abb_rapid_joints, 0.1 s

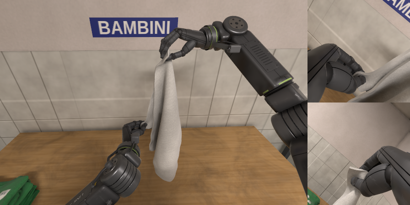R joints 94 38 -55 63 147 -79 -53, 545 -124 1412, -4 71 -70, -3 70 71, 0, tips 15 39 102, 13 50 105, 3 47 104, -11 43 102, -23 45 92. L joints 39 13 -54 119 -20 -71 135, 547 -57 1185, 62 -77 -14, -78 -63 0, 0, tips 13 -39 102, 16 -48 105, 2 -47 104, -10 -42 102, -23 -44 91. Torso joints 815. Base. Head -10 30. Camera 144 -17 1510, 85 -15 -50, -18 -98 0
T_ROB_R: MoveAbsJ [94.2,37.6,-55.1,62.9,147.1,-79.5,-52.6], vmax, fine, tool0;
T_ROB_R: g_MoveTo 0.0;
T_ROB_R: Set_thumb [15.1,38.6,101.5];
T_ROB_R: Set_index [13.4,49.9,105.5];
T_ROB_R: Set_middle [3.3,46.7,103.6];
T_ROB_R: Set_ring [-10.9,42.9,102.4];
T_ROB_R: Set_little [-22.7,45.1,91.8];
T_ROB_L: MoveAbsJ [39.2,13.3,-53.9,119.2,-19.7,-71.1,135.3], vmax, fine, tool0;
T_ROB_L: g_MoveTo 0.0;
T_ROB_L: Set_thumb [12.5,-38.5,102.0];
T_ROB_L: Set_index [15.9,-48.2,105.4];
T_ROB_L: Set_middle [2.4,-47.4,104.2];
T_ROB_L: Set_ring [-10.2,-42.4,102.1];
T_ROB_L: Set_little [-23.0,-43.8,91.4];
Set_torso [814.6];
Set_base [0.0,0.0,0.0];
Set_head [-10.1,30.0];

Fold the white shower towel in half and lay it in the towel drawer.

T_ROB_R: Set_thumb [16.3,60.7,88.5];
T_ROB_R: Set_index [16.9,30.3,97.2];
T_ROB_R: Set_middle [4.2,41.3,101.1];
T_ROB_R: Set_little [-22.6,45.1,91.8];
T_ROB_L: Set_thumb [16.7,-61.1,88.8];
T_ROB_L: Set_index [16.7,-30.1,97.1];
T_ROB_L: Set_middle [3.7,-40.1,100.9];
T_ROB_L: Set_little [-23.0,-44.5,91.4];
Set_base [0.0,0.1,0.0];
Set_head [-10.2,30.1];
